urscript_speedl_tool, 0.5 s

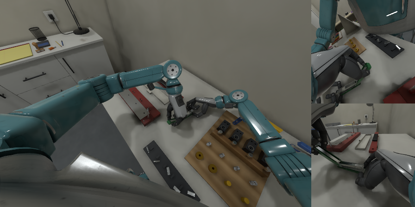R 190 489 297, -58 71 -39, -57 -1 82, 9, tips 18 29 107, 18 62 109, 7 45 63. L 73 424 213, -17 98 -11, -57 0 82, 4, tips 16 -32 124, 16 -59 125, 7 -44 64. Base. Camera 488, 0 80 60, 100 0 0

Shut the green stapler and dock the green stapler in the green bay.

speedl(in_tool([0.000, 0.000, 0.000, 0.00, 0.00, 0.00]), a=5) # right
rq_move(255) # right
set_thumb([0.000, 0.000, 0.000]) # right
set_index([0.000, 0.000, 0.000]) # right
set_middle([0.000, 0.000, 0.000]) # right
speedl(in_tool([-0.076, 0.001, -0.078, 0.00, -0.21, 0.00]), a=5) # left
rq_move(255) # left
set_thumb([0.000, 0.000, 0.000]) # left
set_index([0.000, 0.000, 0.000]) # left
set_middle([0.000, -0.002, -0.003]) # left
set_base([0.000, 0.000, 0.000])
